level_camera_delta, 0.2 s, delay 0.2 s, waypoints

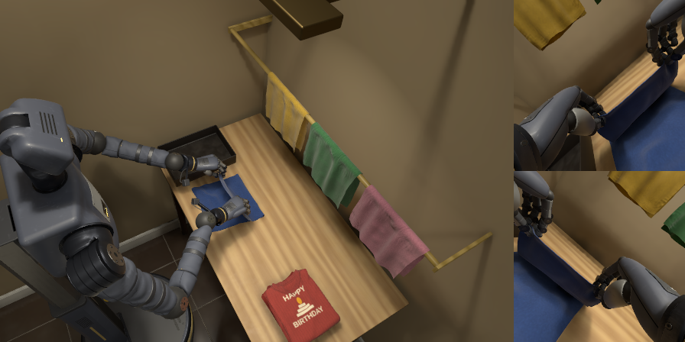R -10 1336 789, 32 90 30, 66 -44 61, 0, tips 15 45 121, 21 56 125, 5 56 124, -12 51 122, -27 53 109. L -99 1336 952, 42 90 11, -87 44 -23, 0, tips 15 -43 123, 21 -56 126, 4 -56 125, -13 -50 122, -28 -52 109. Base. Camera 2248, 3 81 59, 100 -4 0

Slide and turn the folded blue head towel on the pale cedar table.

R470529484498500502500t502507497i499491497m499499500r500500500l500500500 L470529483499500503500t501495499i500505499m500502499r500500500l500499500 B500500500
